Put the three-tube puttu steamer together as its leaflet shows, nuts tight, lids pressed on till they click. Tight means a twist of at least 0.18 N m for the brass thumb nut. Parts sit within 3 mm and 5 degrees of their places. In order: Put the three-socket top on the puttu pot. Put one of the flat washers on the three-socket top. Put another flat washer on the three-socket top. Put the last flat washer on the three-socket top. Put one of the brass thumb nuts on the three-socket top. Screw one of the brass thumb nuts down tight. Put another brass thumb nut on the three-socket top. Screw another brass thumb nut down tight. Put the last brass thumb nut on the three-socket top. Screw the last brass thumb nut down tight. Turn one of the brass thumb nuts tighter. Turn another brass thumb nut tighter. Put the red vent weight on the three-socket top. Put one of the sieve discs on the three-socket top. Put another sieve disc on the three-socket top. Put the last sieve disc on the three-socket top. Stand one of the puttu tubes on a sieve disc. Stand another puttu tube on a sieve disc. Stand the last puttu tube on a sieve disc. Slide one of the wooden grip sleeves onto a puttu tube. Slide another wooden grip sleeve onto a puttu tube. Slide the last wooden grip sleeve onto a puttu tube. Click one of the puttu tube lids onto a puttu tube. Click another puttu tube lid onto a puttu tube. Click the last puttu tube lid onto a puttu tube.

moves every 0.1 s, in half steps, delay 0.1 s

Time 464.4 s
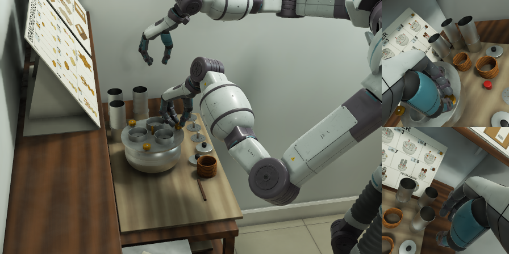C531 R473726742500600500400500507032t521531653i534584655m509584654e601688790 L493755678501600501598499482008t521457653i533431653m509426655e563741575

L501514503497554503500e493482448
L498514495497606503500i500498501e480460399
L496514489500614500500
L495514491501610498500m499501499
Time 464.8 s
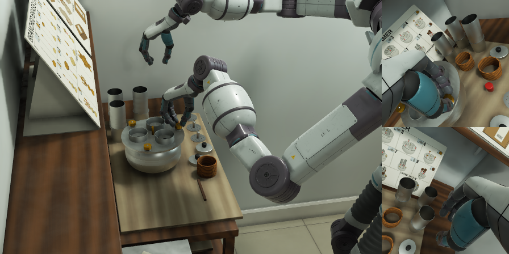C531 R473726743500600500400500507032t521531653i534584655m509584654e602688790 L493755679499600499587500451010t523457653i534427655m509426655e559735563

L494512495503604497500
L495510498503598497500
L494506495503596497500i499504499
L494502495501596498500t498497499
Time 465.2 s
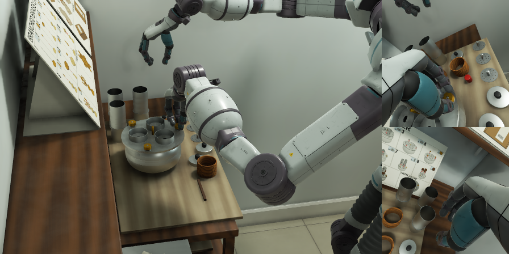C531 R473726743500600500400500507032t521531653i534584655m509584654e602688790 L493756678499600499534499406014t522460654i534424655m508427654e553725558

L493498497501574498500i499505498
L496496498501508498500i499506498m501500501
L498494499501446498500t499496499i499507498
L502494496501414498500
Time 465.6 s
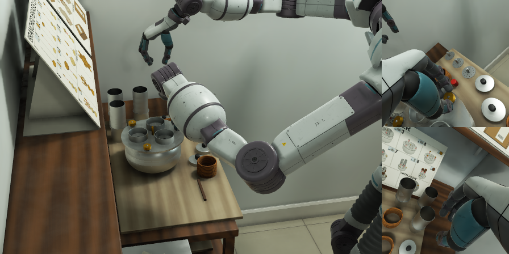C531 R472726743500600500400500507032t521531653i534584655m509584654e601688790 L492755678500600499506499400013t520459653i534424655m509427655e551723559

L501494498500406500500i499506498
L504500502499404502500t501499500
L503502503499400502500t501501501i500501500
L503502503499394502500
